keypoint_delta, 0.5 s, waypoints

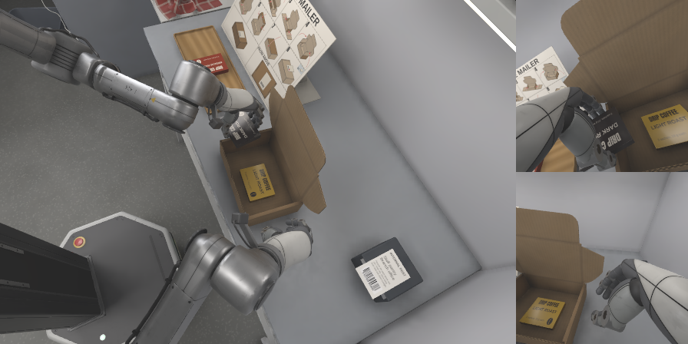R 115 661 171, -9 88 46, 99 2 16, 30, tips 15 28 134, 25 74 135, 7 74 135, -12 75 132. L 28 712 456, 5 100 -8, -85 0 -52, 70, tips 11 -7 134, 25 -93 136, 7 -93 135, -12 -93 131. Base. Camera 1622, 9 90 42, 100 -10 0

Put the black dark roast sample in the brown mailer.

R500500500505501500496501498t500500500i500499500m500501500r500500500 L544517400502500518490500472t500485500i500509500m500504500r500502500
